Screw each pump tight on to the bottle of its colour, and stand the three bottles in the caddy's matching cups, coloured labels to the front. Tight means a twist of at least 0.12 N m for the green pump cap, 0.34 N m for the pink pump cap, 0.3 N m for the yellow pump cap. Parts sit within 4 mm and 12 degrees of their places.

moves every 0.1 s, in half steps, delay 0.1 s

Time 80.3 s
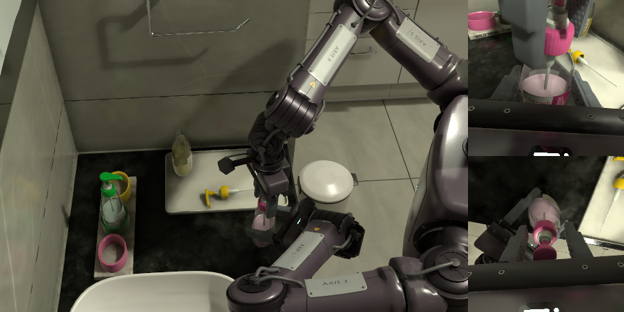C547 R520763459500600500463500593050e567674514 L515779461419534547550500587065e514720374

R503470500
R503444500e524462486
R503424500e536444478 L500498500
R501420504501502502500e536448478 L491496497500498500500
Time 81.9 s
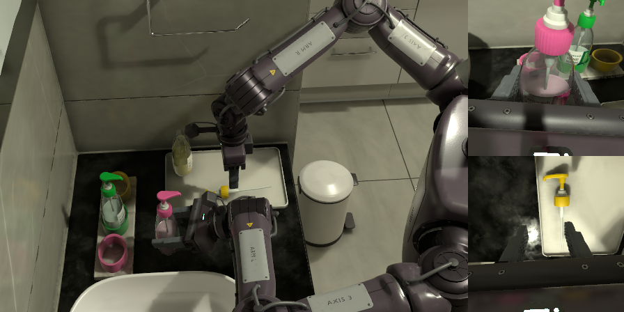C547 R501775489501600499490501599050e567679519 L459773450407534511511500599065e515720364

R489526522501506502500e485538506 L413496497500492500500
R497512509 L421500502
R501502504500502500500 L432502504
L451500503
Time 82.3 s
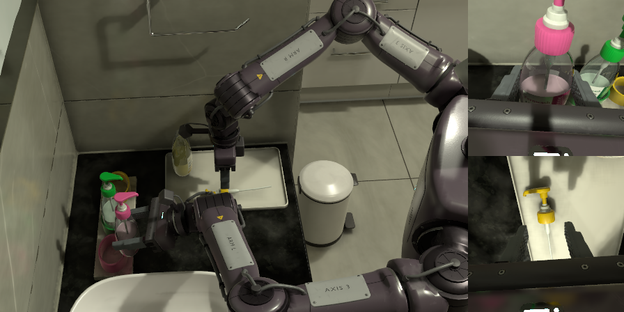C547 R497783495500600500495500600050e564686521 L439773448406534504504500600065e514717370

L471498503
R504498499 L490498502
hold
hold
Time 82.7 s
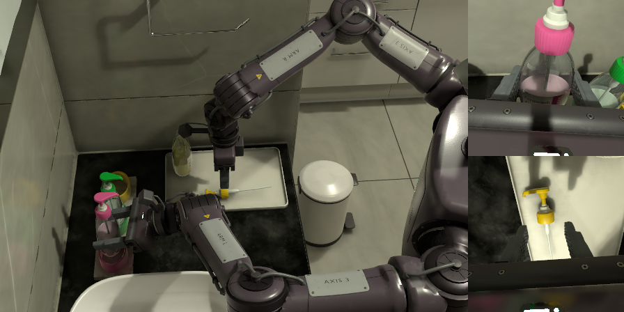C547 R497783496500600500495500600050e564686521 L430773449406534504504500600065e514715373

hold
hold
hold
L504498502
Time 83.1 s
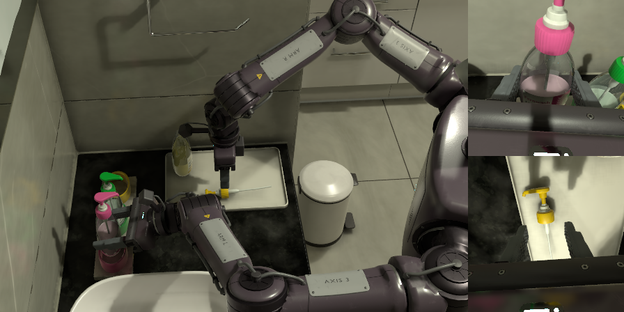C547 R497783496500600500495500600050e564686521 L431773449406534504504500600065e514715373

hold
hold
hold
R502510499501498502500 L503502498
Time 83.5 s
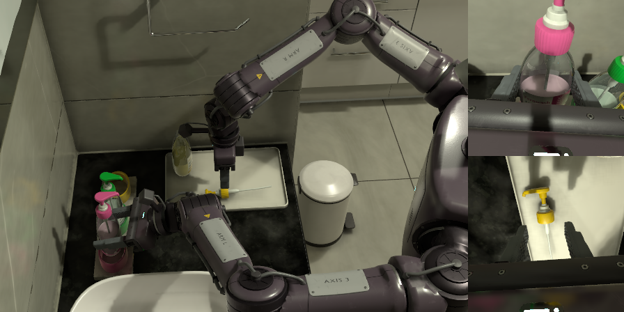C547 R497783496500600500495500600050e564686521 L431773449406534504504500600065e514715373

R503524498 L503506498
R504542499500498500500 L502514499
R503554500500496500500 L502522499
R502552499 L502530499
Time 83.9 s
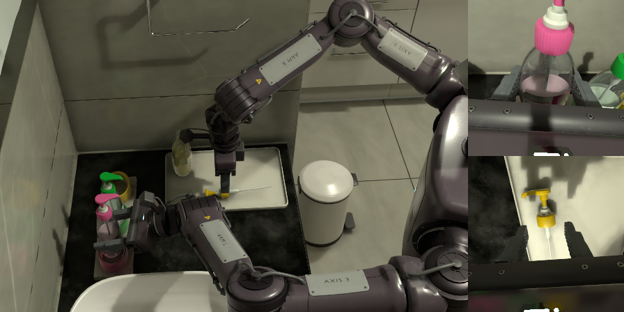C547 R498788495500600500494500600050e563689522 L431775449406534504504500600065e514716374

R503542498e487538499 L502530499
R504528499e490530500 L504526499
R503516500e493518497 L504520499
R503506500e494512495 L503512500
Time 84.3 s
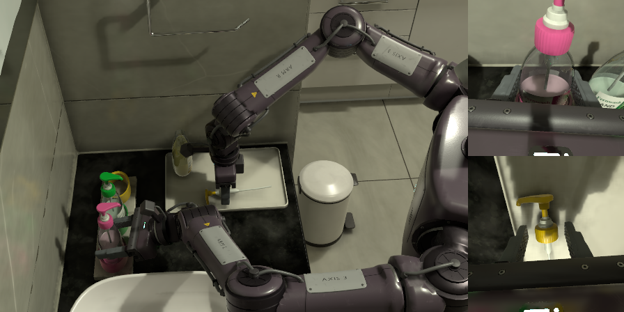C547 R498798495500600500493500600050e561696522 L431782449406534504504500600065e514718375

L502506499
L503502500
hold
hold
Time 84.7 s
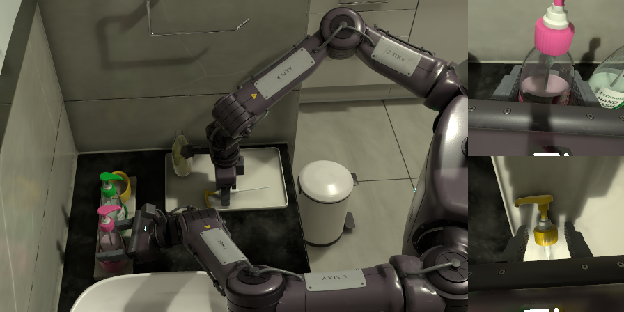C547 R498799495500600500493500600050e561697522 L431784449406534504504499600065e514719376

L502498499500500500500
hold
hold
hold
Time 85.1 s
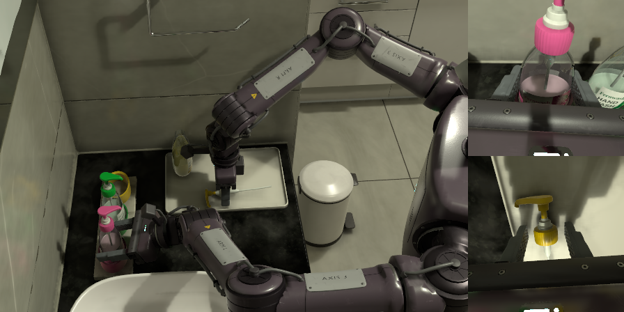C547 R498799495500600500493500600050e561697522 L431784449406534504504499600065e514719376

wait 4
R502498499500500500460 L503498500500500500510
R502498499500500500460
R503500500500500500460
hold
R503498500500500500460
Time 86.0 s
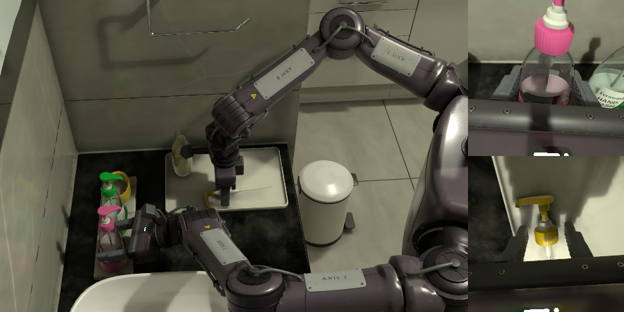C547 R497799495500600500493500600045e561697522 L431784449406534504504499600067e514719376

R503498500500500500469
hold
L509496499
L520496498
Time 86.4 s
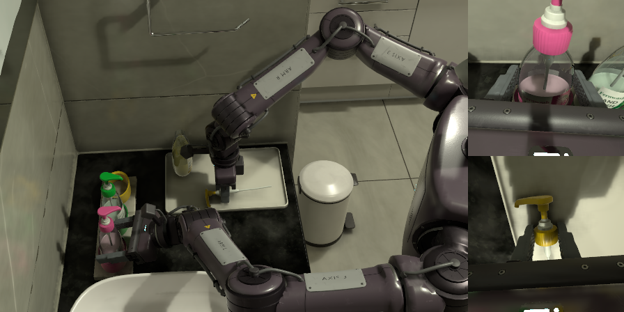C547 R497799495500600500493500600031e561697522 L431784449406534504504499600075e514719376

R503492498 L539492497
R503480498 L564486497498502501500
R506458501501498502500 L582480506498506501500
R510438500500496503500 L594472515500508500500
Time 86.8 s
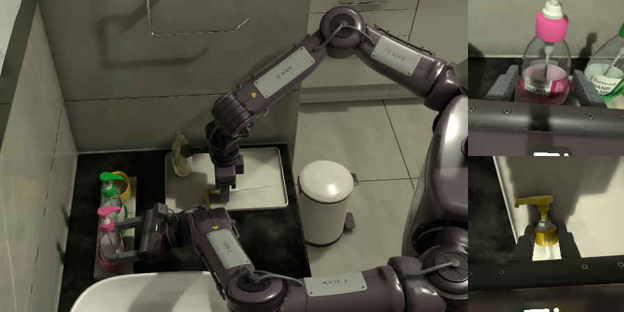C547 R497797495500600500493500600031e561696522 L439783449406534505505500600075e514718372

R518420502498492511500 L594470530500512500500
R531408505498486518500e556448549 L585474548500514500500
R539400507496482525500e576444559 L570484566500512500500
R545400505492478527500e590454566 L554496577499510498500
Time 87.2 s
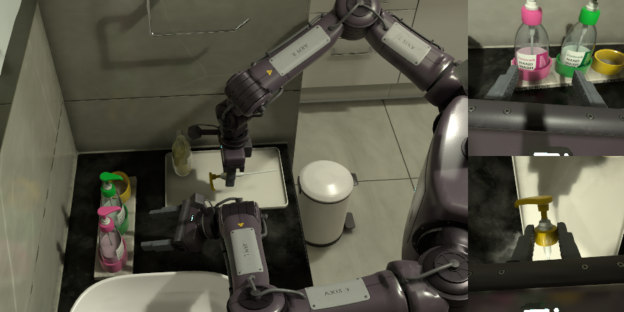C547 R501781496491600499486499599031e570686530 L458777455407534513514499599075e514720368

R549400505493478529500e600468567 L541502583500508500500
R548398503492476530500e604482562 L535506585500506500500
R548398503491476528500e608494557 L534506584498504501500
R549398500488476528500e608508549 L536506582500504500500
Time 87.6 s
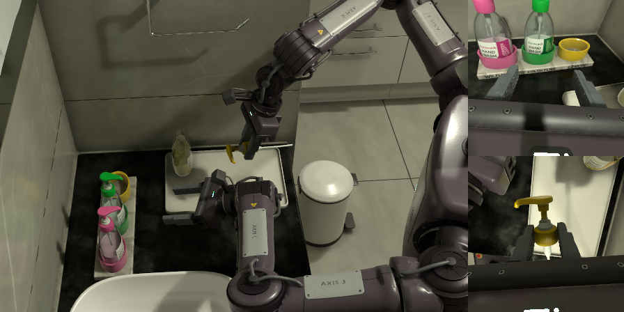C547 R511759497470595491470500595031e593678544 L468777472408534519520500598075e514727381

R550398499488476528500 L537506584500504500500
R550396499487478526500 L534504584500506500500
R550396499484478526500 L534504584
R549396497484476526500 L534506581500506500500
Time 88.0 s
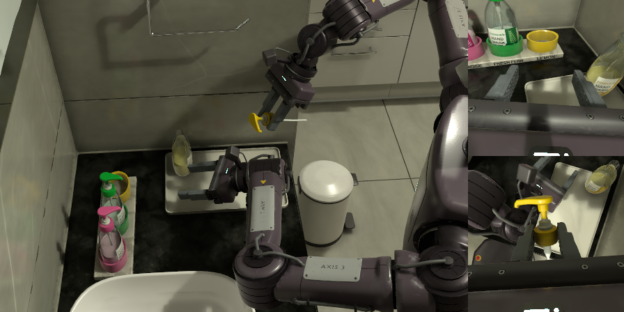C547 R522736497453585476454500589031e617683555 L475779491408534521523500597075e517732397

R549400497483476524500 L533506579500506500500
R545404495483478521500e561542511 L530504572503504500500
R537424496487484516500e542530505 L524504556503504500500
R524448496491490511500e523520501 L518502536500504500500
